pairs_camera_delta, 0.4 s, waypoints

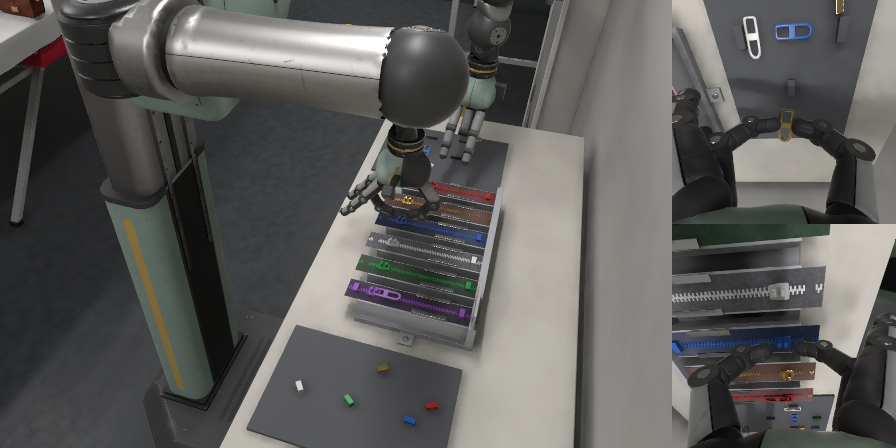R 115 -15 1048, 1 74 67, -95 -19 24, 21, tips 0 -21 129, 23 97 134, 0 17 131, -23 98 133. L 277 -182 1224, -2 76 65, 45 -57 69, 10, tips 0 17 129, 23 -91 137, 0 -11 131, -23 -91 138. Base. Camera 761, 0 -74 -67

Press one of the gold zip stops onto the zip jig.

R: position x=-13 y=+49 z=-63 rotation rx=+0.2 ry=-7.8 rz=-5.9 grip=+6 thumb thumb_x=+0 thumb_y=-3 thumb_z=+0 index index_x=+0 index_y=+5 index_z=-4 middle middle_x=+0 middle_y=+4 middle_z=+0 ring ring_x=+0 ring_y=+4 ring_z=-4 | L: position x=-62 y=+54 z=-76 rotation rx=-0.1 ry=-2.8 rz=-2.6 grip=-10 thumb thumb_x=+0 thumb_y=-2 thumb_z=-1 index index_x=+0 index_y=+0 index_z=+0 middle middle_x=+0 middle_y=+3 middle_z=-2 ring ring_x=+0 ring_y=+0 ring_z=+0 | base forward=+0 left=+0 turn_left=+0.0
